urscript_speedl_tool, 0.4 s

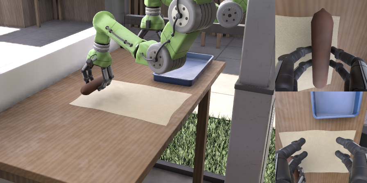R 62 422 1441, 0 100 0, 90 0 -44, 70, tips 18 -44 147, 18 43 147, -18 43 147, -18 -43 147. L -162 523 1325, -18 98 12, -89 -21 41, 36, tips 18 26 146, 18 -25 146, -18 -25 146, -18 26 146. Base. Camera 1406, 0 39 92, 100 0 0

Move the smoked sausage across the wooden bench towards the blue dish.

speedl(in_tool([0.000, 0.000, 0.000, 0.00, 0.00, 0.00]), a=5) # right
rq_move(112) # right
set_thumb([0.000, 0.000, 0.000]) # right
set_index([0.000, 0.000, 0.000]) # right
set_middle([0.000, 0.000, 0.000]) # right
set_ring([0.000, 0.000, 0.000]) # right
speedl(in_tool([-0.069, -0.215, -0.039, -0.01, 0.00, 0.02]), a=5) # left
rq_move(213) # left
set_thumb([0.000, 0.000, 0.000]) # left
set_index([0.000, 0.000, 0.000]) # left
set_middle([0.000, 0.000, 0.000]) # left
set_ring([0.000, 0.000, 0.000]) # left
set_base([0.000, 0.000, 0.000])
